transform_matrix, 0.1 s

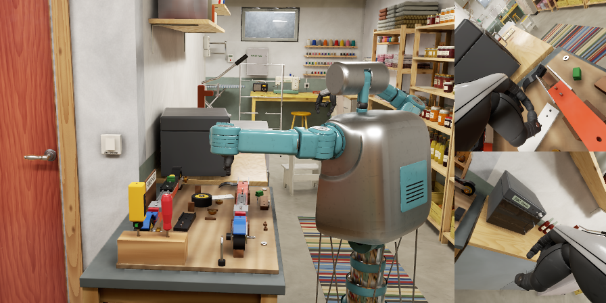R 459 -308 1218, 17 5 -98, 95 26 18, 21, tips 15 22 125, 15 72 126, 6 44 74. L 516 223 996, -2 2 -100, -73 68 2, 0, tips 18 -37 107, 19 -52 108, 7 -44 74. Base. Camera -854 1476 1495, 72 -66 -21, -67 -74 1
right matrix: -0.261 0.950 0.172 0.459 0.965 0.257 0.045 -0.308 -0.001 0.177 -0.984 1.218; gripper: 0.021; thumb: 0.015 0.022 0.125; index: 0.015 0.072 0.126; middle: 0.006 0.044 0.074
left matrix: -0.683 -0.730 -0.018 0.516 -0.730 0.683 0.015 0.223 0.001 0.023 -1.000 0.996; gripper: 0.000; thumb: 0.018 -0.037 0.107; index: 0.019 -0.052 0.108; middle: 0.007 -0.044 0.074
base: 0.000 0.000 0.000

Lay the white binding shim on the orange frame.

right matrix: -0.261 0.950 0.172 0.459 0.965 0.257 0.045 -0.308 -0.001 0.177 -0.984 1.217; gripper: 0.022; thumb: 0.016 0.021 0.125
left matrix: -0.671 -0.742 -0.018 0.518 -0.742 0.670 0.015 0.224 0.001 0.024 -1.000 0.994; gripper: 0.006; thumb: 0.018 -0.029 0.108; index: 0.018 -0.064 0.108; middle: 0.007 -0.044 0.075
